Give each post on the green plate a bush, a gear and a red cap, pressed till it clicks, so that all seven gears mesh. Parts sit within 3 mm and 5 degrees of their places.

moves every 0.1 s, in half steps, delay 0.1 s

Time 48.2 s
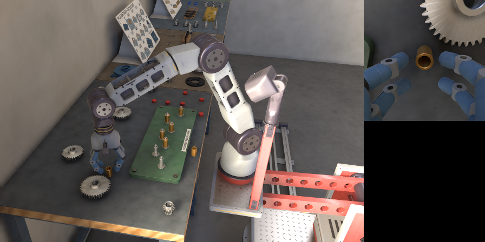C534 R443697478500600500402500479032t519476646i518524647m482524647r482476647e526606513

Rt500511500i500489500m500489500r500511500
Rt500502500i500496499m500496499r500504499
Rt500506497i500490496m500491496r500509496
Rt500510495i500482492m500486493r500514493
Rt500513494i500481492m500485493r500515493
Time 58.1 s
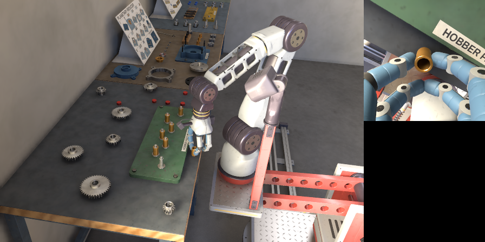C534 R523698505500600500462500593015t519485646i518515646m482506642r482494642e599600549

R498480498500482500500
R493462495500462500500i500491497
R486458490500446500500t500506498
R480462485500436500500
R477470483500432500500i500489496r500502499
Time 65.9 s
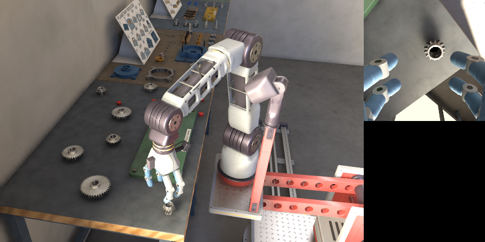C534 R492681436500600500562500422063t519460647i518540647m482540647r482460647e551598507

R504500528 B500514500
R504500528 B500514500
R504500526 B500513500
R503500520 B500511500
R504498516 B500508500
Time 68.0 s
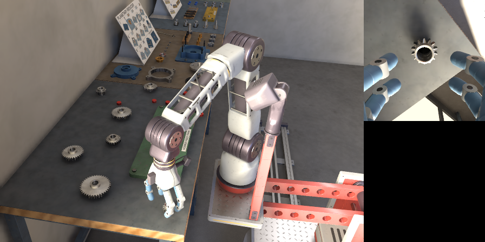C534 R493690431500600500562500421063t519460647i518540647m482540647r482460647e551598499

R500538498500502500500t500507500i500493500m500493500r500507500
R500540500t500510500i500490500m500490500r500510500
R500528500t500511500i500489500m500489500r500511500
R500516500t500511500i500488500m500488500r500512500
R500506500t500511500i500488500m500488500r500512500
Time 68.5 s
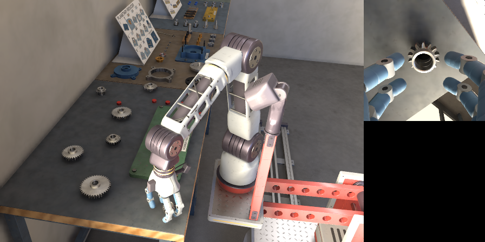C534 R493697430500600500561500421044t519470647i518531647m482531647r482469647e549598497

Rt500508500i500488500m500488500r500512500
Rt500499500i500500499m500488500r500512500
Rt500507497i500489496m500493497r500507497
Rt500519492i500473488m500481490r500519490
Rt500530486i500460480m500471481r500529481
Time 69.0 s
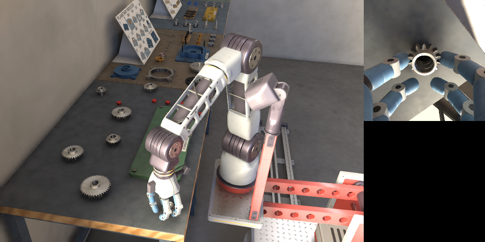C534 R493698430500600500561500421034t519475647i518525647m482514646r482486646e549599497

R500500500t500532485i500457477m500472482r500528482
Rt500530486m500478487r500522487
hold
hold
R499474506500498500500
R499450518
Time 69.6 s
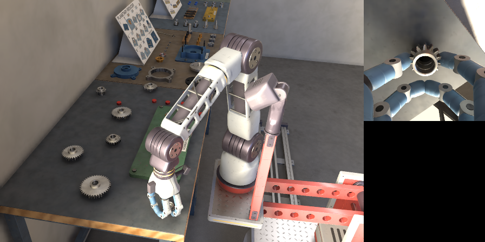C534 R493698431500600500561500421029t519479646i518524646m482505641r482495641e549599497

R496438545500494500500
R494438572500490500500
R493446592500490500500
R493462602500488500500
R491474604502486500500
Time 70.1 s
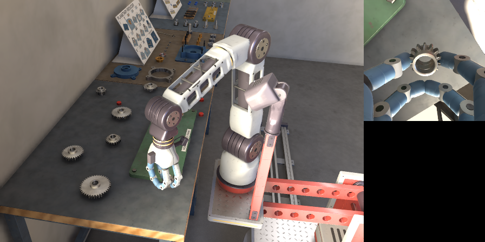C534 R491683448500600499567500425029t519479646i518524646m482505641r482495641e557595509

R491482606502486500500
R490492609502488500500
R490496611502488500500
R490498611502488500500
R492500608502488500500
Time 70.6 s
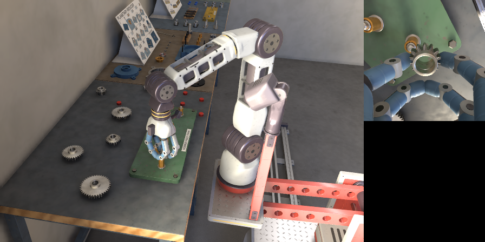C534 R489679477500600499575499434029t519479646i518524646m482505641r482495641e569594520

R492502600502490500500
R493500588502492502500
R494502568502494502500
R494506545502496500500
R497504523
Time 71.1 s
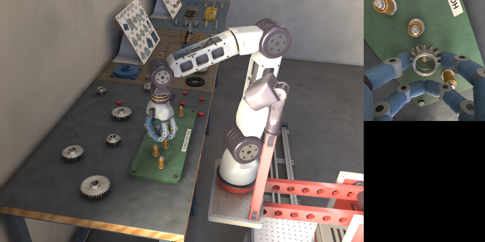C534 R487680500500600500580500440029t519479646i518524646m482505641r482495641e576595522

hold
R500500500
hold
R501502504
R507508517
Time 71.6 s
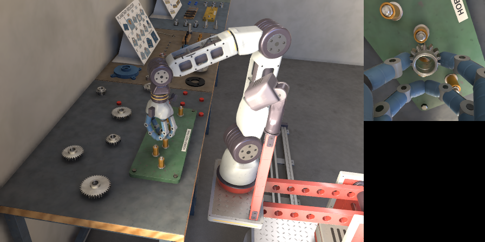C534 R487680502500600500581500441029t519479646i518524646m482505641r482495641e576595521

R512514529500498500500
R510516525
R504516514
R503518504
R500518500
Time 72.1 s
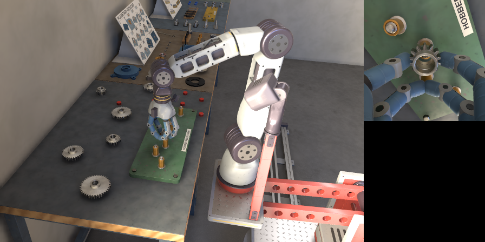C534 R489684507500600500581500442029t519479646i518524646m482505641r482495641e578595521

R500516500
R500512500
R500508500
hold
hold
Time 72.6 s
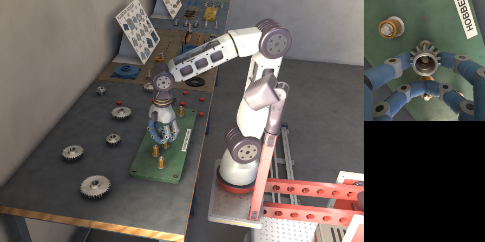C534 R489688507500600500581500441029t519479646i518524646m482505641r482495641e577595521

hold
R500510500
R500522500
R500526500
R500522500
R500514500
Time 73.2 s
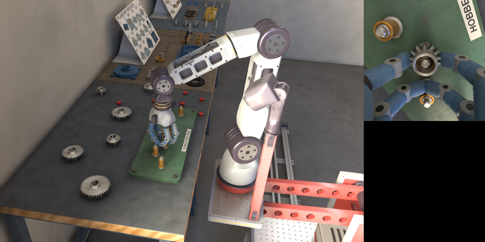C534 R489692507500600500581500441029t519479646i518524646m482505641r482495641e575595521

R500508500
R500504500
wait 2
Rt500515495i500476492m500488494r500512494
Rt500501500i500499500m500499500r500501500
Rt500499500i500501500m500501500r500499500
hold
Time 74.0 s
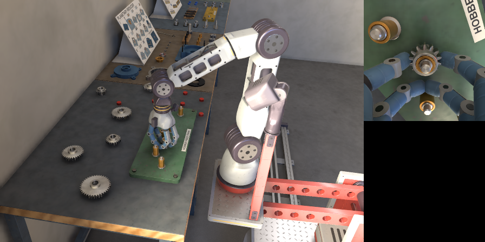C534 R489694507500600500581500441033t519477647i518526647m482507642r482493642e575595520

Rt500500499m500500499r500500499
Rt500500499i500499500m500500499r500500499
Rt500496500i500503500m500505501r500495501
R500494500t500491500i500508499m500516503r500484503
R500476500t500487500i500513499m500523504r500477504
R496456501500502500500t500488500i500512499m500524504r500476504
R473446498500510500500t500489501i500511501m500520503r500480503
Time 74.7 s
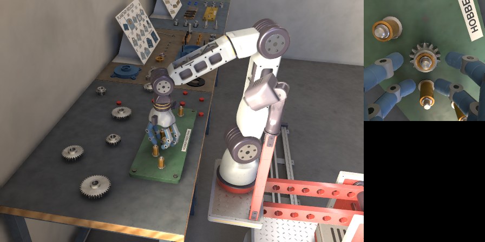C534 R489690507500600500581500441054t519465646i518536646m482524644r482476644e575595521

R447448494500520500500t499490501i500510501m500517502r500483502
R420468491500530500500t499489500i500511500m500514500r500486500
R406486490500536500500t500489500i500511500m500513500r500487500
R399498488500540500500t500489500i500512500m500512500r500487500
R399500488500544500500t500489500i500512500m500512500r500487500
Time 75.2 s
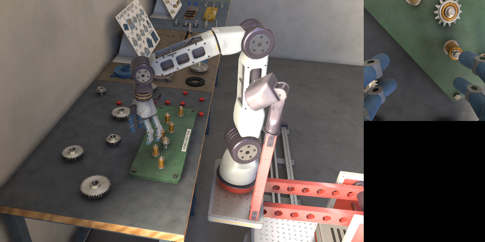C534 R470681505500600500564500423087t518448647i518552647m482548647r482452647e563594519

R400502490500546500500m500509500
R400500490500548502500i500503500m500506500
R399500488500548502500t500500499
R399502488500548502500t500501500i500499500r500499500
R399502488500548502500
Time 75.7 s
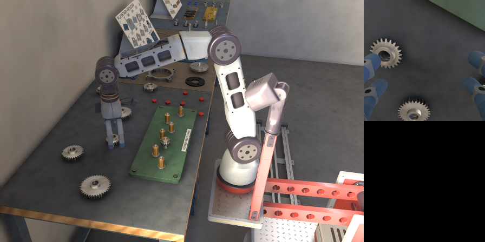C534 R443681502501600500525500403104t518440646i518561647m482559647r482441647e536599515

R399502488500546502500
R400508490500544500500
R404516490498540500500
R416526490498534502500
R430532492500526502500
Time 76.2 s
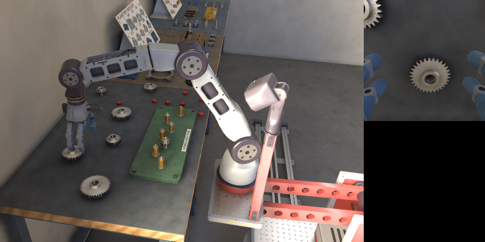C534 R416683499501600500484500401103t518441647i518560647m482559647r482441647e511611512

R455534496500518502500
R475532498500512502500
R490516499
R498506498500502500500
hold
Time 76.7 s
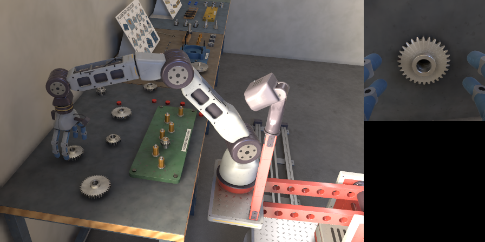C534 R407690498500600500471500404103t518441647i518560647m482559647r482441647e500619510

hold
R500520502t500502500m500499500r500502500
R502540502t500505500i500496500m500496500r500505500
R502540500t500508500i500492500m500492500r500508500
R500528500t500510500i500490500m500490500r500510500
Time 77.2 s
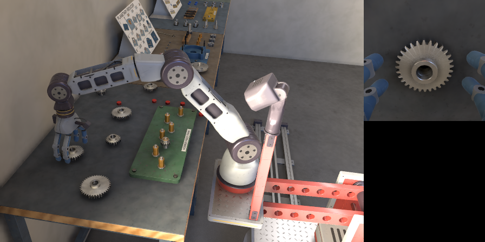C534 R407696498500600500471500404098t518444647i518558647m482557647r482444647e500619510

R500518500t500508500i500489500m500489500r500511500
R500508500t500506500i500489500m500489500r500512500
Rt500504500i500489500m500489500r500512500
Rt500505500i500489500m500489500r500510500
Rt500506500i500495500m500500499r500499500
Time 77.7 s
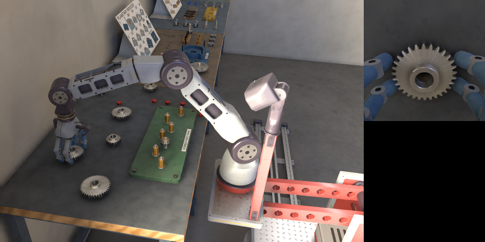C534 R407699498500600500471500404072t518455647i518542647m482542647r482458647e499620510

Rt500508500i500501500m500501500r500499500
Rt500499500i500498500m500498500r500502500
Rt500510499i500481497m500480497r500520497
Rt500522495i500463490m500462490r500536491
Rt500531492i500454484m500454484r500546485
R500496502r500545485
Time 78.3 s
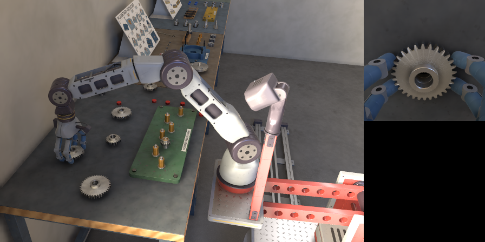C534 R407699498500600500471500404064t518459647i518539646m482539646r482459646e499620510

R505476503500506500500
R513454506500512500500
R535438515500520500500
R556434526500530500500
R574442534500536500500
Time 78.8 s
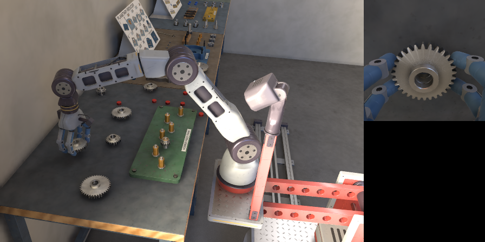C534 R413689501500600500460500408063t518460646i518539646m482539646r482460646e504616511

R584456536500540500500
R589470540500544500500
R591476541500546500500
R591484541500548498500
R593490539500548498500
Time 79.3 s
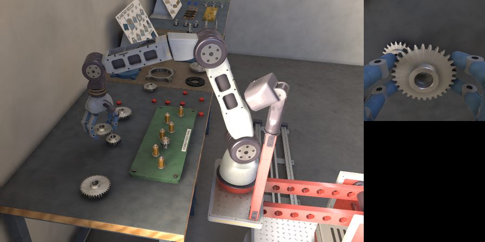C534 R436680511499600500427499432063t518460646i518539646m482539646r482460646e526603516

R593496541500548498500
R593494541502548500500
R591496541502548500500
R591496541500546500500
R593496543500544498500
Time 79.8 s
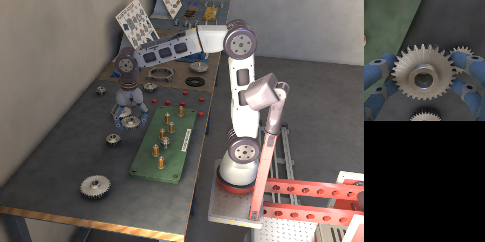C534 R461680523499600500404499471063t518460646i518539646m482539646r482460646e551596520

R591496541500540498500
R582498537500532498500
R571498530502526498500
R554500522502518500500
R535502515500512500500
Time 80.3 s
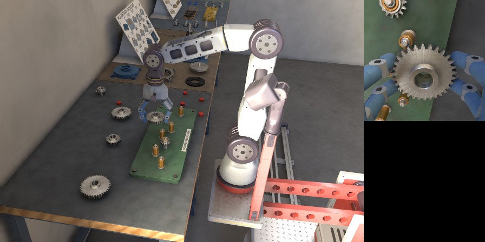C534 R483680532500600500400500503063t518460646i518539646m482539646r482460646e572594519

R517502508
hold
hold
hold
R504500483
R507504465
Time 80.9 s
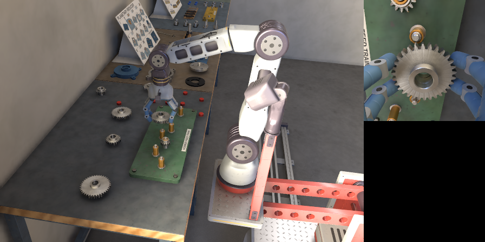C534 R486681534500600500400500506063t518460646i518539646m482539646r482460646e576595518

R508504456
R506504459
R506508473
R502512488
R501514496
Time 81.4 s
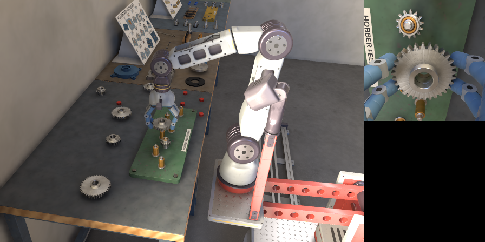C534 R488683524500600500400500506063t518460646i518539646m482539646r482460646e579595519

R500516500
R500514500
R500512500
hold
hold
